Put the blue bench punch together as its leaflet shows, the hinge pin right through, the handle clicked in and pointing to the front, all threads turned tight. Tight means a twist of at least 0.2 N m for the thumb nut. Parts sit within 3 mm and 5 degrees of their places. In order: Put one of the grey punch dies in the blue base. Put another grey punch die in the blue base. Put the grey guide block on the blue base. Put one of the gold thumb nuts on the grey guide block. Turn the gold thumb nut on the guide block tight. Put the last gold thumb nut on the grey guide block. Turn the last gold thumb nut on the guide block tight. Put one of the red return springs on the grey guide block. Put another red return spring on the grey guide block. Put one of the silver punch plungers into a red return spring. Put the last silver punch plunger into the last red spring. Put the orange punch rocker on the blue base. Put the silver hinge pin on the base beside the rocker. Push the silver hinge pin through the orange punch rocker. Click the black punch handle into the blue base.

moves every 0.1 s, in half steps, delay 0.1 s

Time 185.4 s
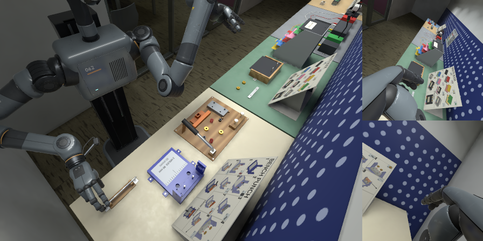C554 R436672297540582458544443431096t517487622i529606623m506607625r487540567e318640349 L566591448578546456467470410096t517513622i529394623m506393625r482393621e495630395

R491538547500474514500e486444500
R491534539501478513500e495452497
R493526529501484510500e498464496
R495516518503490507500e499476497
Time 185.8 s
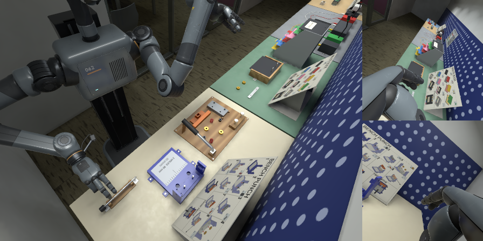C554 R434680307538585465562448441096t517487622i529606623m506607625r487540567e315628348 L566591448578546456467470410096t517513622i529394623m506393625r482393621e495630395

R498508511502494504500e498486499
Re501494498
hold
hold
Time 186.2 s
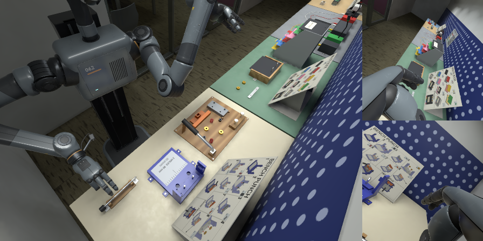C554 R434681309537587467565450443096t517487622i529606623m506607625r487540567e315625348 L566591448578546456467470410096t517513622i529394623m506393625r482393621e495630395

hold
Lm500501500
Lm500512501r501506501
Lm500543489r503532498
Li500501500m500558465r505561475
Lm500544456r504555454
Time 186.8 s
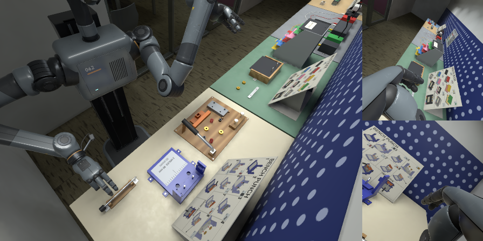C554 R434681309537587467565450443096t517487622i529606623m506607625r487540567e315625348 L566591448578546456467470410094t517513622i529394623m506410624r483404622e495630395

Lm500521466r502531450
Lm500505485
Lm500502493
Lm500500495r500501497
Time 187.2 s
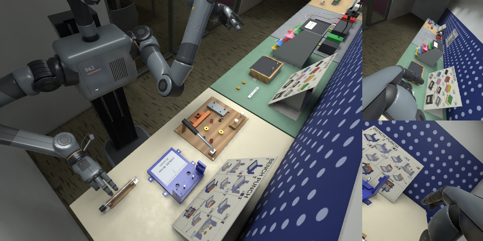C554 R434681309537587467565450443096t517487622i529606623m506607625r487540567e315625348 L566591448578546456467470410071t517513622i529395624m506456580r487459570e495630395

hold
L500498500503500499500r500500499
L500494500507502500500
L500492500512504500500
